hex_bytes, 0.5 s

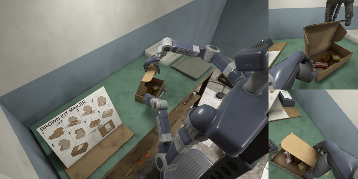R 124 782 892, 18 98 -8, -89 19 41, 83, tips 15 0 125, 21 99 126, 4 98 125, -12 96 121, -28 94 107. L 119 921 743, 29 82 49, 82 6 -58, 4, tips 19 -34 124, 15 -61 125, 6 -43 75, -10 -40 66, -22 -39 59. Base. Camera 1840, -1 74 67, 100 1 0

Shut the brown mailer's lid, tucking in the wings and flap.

7FB6689478B27E980146D8038528058027B38058017C47FB8017D08007FE7D58168007F68067F58197F6ECA7C8818809800800800800800800800800800800800800800800800
